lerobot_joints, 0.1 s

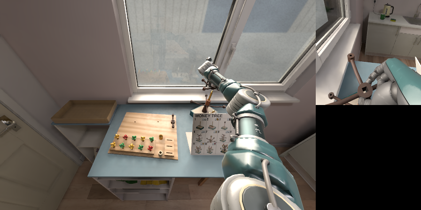R joints 82 66 -76 46 36 -86 125, 517 -754 1216, 34 -36 -87, -70 -71 2, 17, tips 15 24 124, 15 67 125, 7 45 63, -10 43 56, -22 42 50. Torso joints 884. Base. Head -30 40. Camera 127 -50 1615, 66 -38 -64, -50 -87 0
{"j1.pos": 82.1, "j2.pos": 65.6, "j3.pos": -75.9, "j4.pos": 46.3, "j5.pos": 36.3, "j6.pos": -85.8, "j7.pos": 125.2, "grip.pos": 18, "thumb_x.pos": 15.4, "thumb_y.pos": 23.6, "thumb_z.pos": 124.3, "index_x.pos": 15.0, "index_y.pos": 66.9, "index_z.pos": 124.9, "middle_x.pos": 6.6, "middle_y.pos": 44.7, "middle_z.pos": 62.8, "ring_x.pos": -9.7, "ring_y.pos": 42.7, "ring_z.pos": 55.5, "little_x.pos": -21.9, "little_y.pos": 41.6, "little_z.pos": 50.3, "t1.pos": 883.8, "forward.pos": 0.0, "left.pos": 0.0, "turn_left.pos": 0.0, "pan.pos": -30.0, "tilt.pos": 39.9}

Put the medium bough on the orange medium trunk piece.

{"j1.pos": 81.6, "j2.pos": 65.3, "j3.pos": -75.8, "j4.pos": 44.9, "j5.pos": 36.3, "j6.pos": -84.9, "j7.pos": 125.1, "grip.pos": 2, "thumb_x.pos": 16.9, "thumb_y.pos": 37.1, "thumb_z.pos": 121.3, "index_x.pos": 16.9, "index_y.pos": 54.0, "index_z.pos": 122.0, "middle_x.pos": 6.6, "middle_y.pos": 44.6, "middle_z.pos": 63.1, "ring_x.pos": -9.9, "ring_y.pos": 42.2, "ring_z.pos": 55.7, "little_x.pos": -21.4, "little_y.pos": 41.4, "little_z.pos": 50.6, "t1.pos": 883.9, "forward.pos": -0.1, "left.pos": -0.1, "turn_left.pos": 0.0, "pan.pos": -30.0, "tilt.pos": 39.9}
